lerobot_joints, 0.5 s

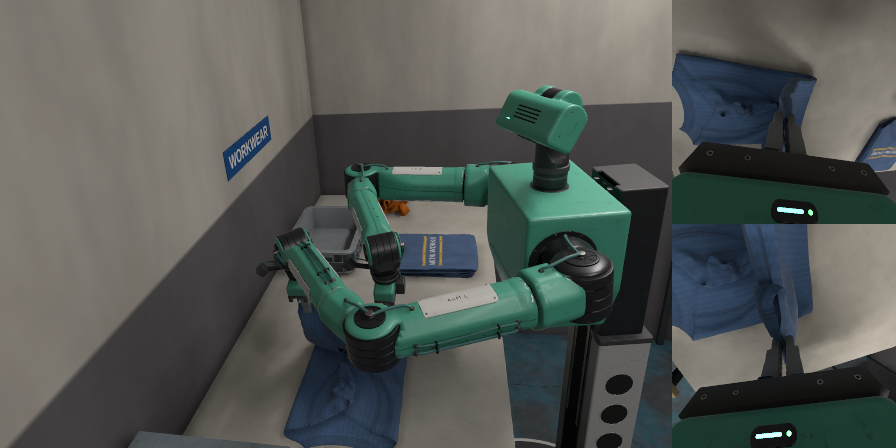R joints 91 16 -93 115 -86 99 109, 421 -21 226, -5 -22 -97, -18 -96 22, 6. L joints 85 13 -83 80 91 -84 -124, 628 -52 235, -4 -22 -98, -17 -96 22, 5. Torso joints 684. Base. Camera 472 1111 1016, 5 -90 -43, -100 -1 -9
{"right_j1.pos": 91.4, "right_j2.pos": 16.4, "right_j3.pos": -93.3, "right_j4.pos": 114.8, "right_j5.pos": -85.7, "right_j6.pos": 99.0, "right_j7.pos": 109.4, "right_grip.pos": 6, "left_j1.pos": 84.9, "left_j2.pos": 13.1, "left_j3.pos": -82.9, "left_j4.pos": 79.6, "left_j5.pos": 91.1, "left_j6.pos": -84.4, "left_j7.pos": -124.4, "left_grip.pos": 4, "t1.pos": 684.0, "forward.pos": 0.0, "left.pos": 0.0, "turn_left.pos": 0.0}

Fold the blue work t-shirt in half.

{"right_j1.pos": 88.1, "right_j2.pos": 9.6, "right_j3.pos": -96.8, "right_j4.pos": 107.4, "right_j5.pos": -88.9, "right_j6.pos": 98.0, "right_j7.pos": 109.1, "right_grip.pos": 6, "left_j1.pos": 80.2, "left_j2.pos": 18.6, "left_j3.pos": -82.8, "left_j4.pos": 81.8, "left_j5.pos": 89.3, "left_j6.pos": -80.4, "left_j7.pos": -128.6, "left_grip.pos": 6, "t1.pos": 684.1, "forward.pos": -0.1, "left.pos": 0.2, "turn_left.pos": 0.0}
